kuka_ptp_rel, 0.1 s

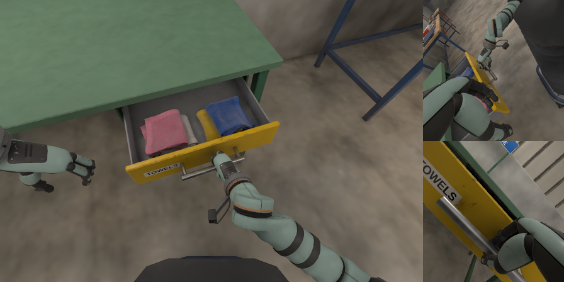R joints 17 19 -46 121 -5 -69 62, 438 -15 719, 41 14 -90, 85 30 44, 0, tips 13 29 104, 18 39 102, 4 40 102. L joints 3 98 17 144 125 -74 8, 318 256 903, -8 19 -98, -37 90 21, 42, tips 13 -12 105, 18 -67 105, 3 -67 105. Torso joints 157. Base. Head 0 45. Camera 193 0 1253, 52 0 -86, 0 -100 0

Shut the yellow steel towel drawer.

R: PTP_REL {A1 0.67, A2 -0.24, A3 0.19, A4 -1.05, A5 -0.55, A6 1.09, A7 0.19}
R: SET_index({index_x 0.1, index_y -1.2, index_z -0.2})
L: PTP_REL {A1 0.06, A2 0.07, A3 -0.06, A4 0.02, A5 -0.01, A6 0.07, A7 0.01}
L: GRIP(42.1)
